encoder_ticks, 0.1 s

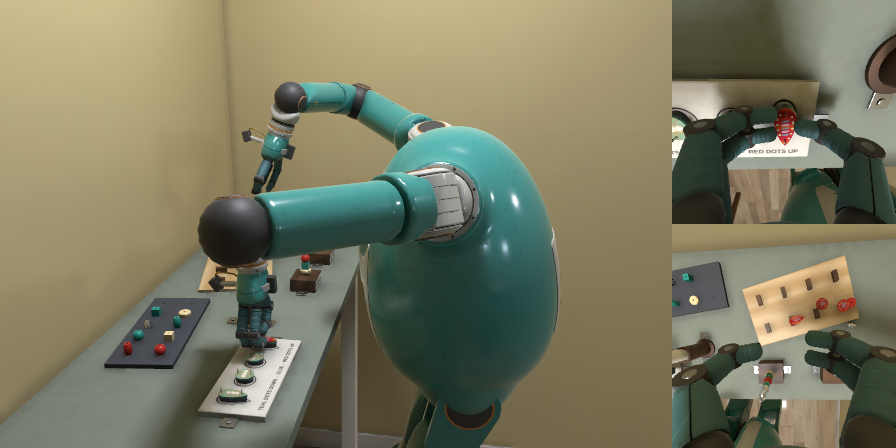R joints 93 75 -62 125 -89 87 -19, 421 -196 212, 34 4 -94, 2 -100 -3, 42, tips 0 -30 130, 12 28 131, -12 29 131. L joints 83 67 -83 129 -93 74 -12, 321 176 24, -4 -3 -100, -4 -100 3, 16, tips 0 19 129, 12 -14 131, -12 -14 131. Torso joints 488. Base. Camera -1 1184 577, 16 -94 -30, -99 -17 -1
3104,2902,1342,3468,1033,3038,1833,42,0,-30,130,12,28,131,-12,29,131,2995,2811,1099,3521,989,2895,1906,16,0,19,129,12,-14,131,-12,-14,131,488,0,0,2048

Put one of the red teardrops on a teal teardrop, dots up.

3104,2902,1342,3469,1033,3038,1834,38,0,-27,129,12,27,131,-12,27,131,2994,2811,1098,3521,987,2895,1907,19,0,21,129,12,-16,131,-12,-16,131,488,0,0,2048
